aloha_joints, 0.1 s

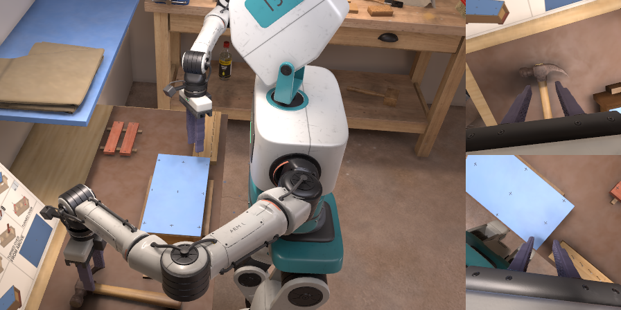R joints 111 57 -102 136 -74 77 48, 299 -159 983, -3 17 -99, 49 -86 -16, 44. L joints 95 49 -100 89 95 -84 32, 507 282 923, -2 -1 -100, -13 -99 2, 56. Torso joints 369. Base. Camera 216 1003 1974, -2 -75 -66, -100 -3 6
[1.665, 0.850, -1.746, 1.554, 1.655, -1.471, 0.563, 0.44, 1.931, 0.995, -1.775, 2.381, -1.297, 1.344, 0.839, 0.35, 0.369, 0.000, 0.000, 0.000]

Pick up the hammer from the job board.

[1.663, 0.846, -1.749, 1.548, 1.634, -1.464, 0.557, 0.44, 1.931, 0.995, -1.775, 2.381, -1.296, 1.344, 0.839, 0.35, 0.369, 0.000, 0.000, 0.000]
